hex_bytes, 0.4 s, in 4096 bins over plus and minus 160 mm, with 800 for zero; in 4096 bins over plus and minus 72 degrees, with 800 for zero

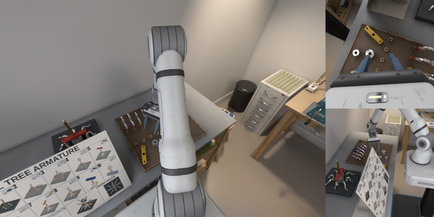R -67 688 504, -24 85 -47, -87 4 50, 57. Base. Camera 781, 0 72 69, 100 0 0

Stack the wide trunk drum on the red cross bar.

5F941178883F8057597C5800800800
